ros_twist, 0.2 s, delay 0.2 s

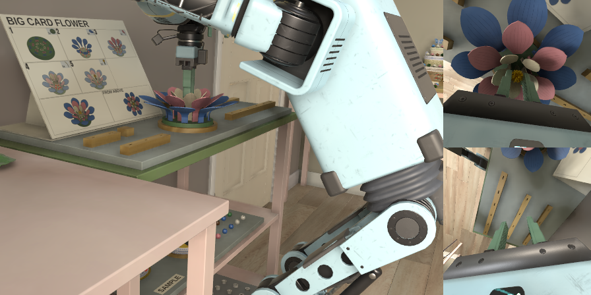R 457 -191 1061, 0 0 -100, 79 61 0, 40. L 409 48 909, 0 0 -100, 32 -95 0, 23. Base. Camera -244 1119 1085, 44 -86 -25, -88 -47 5

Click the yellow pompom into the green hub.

right_twist: {linear: {x: 0.000, y: 0.000, z: 0.000}, angular: {x: 0.00, y: 0.00, z: 0.00}}
right_gripper: {position: 0.040}
left_twist: {linear: {x: 0.001, y: 0.000, z: -0.024}, angular: {x: 0.00, y: 0.00, z: 0.00}}
left_gripper: {position: 0.015}
cmd_vel: {linear: {x: 0.000, y: 0.000}, angular: {z: 0.00}}
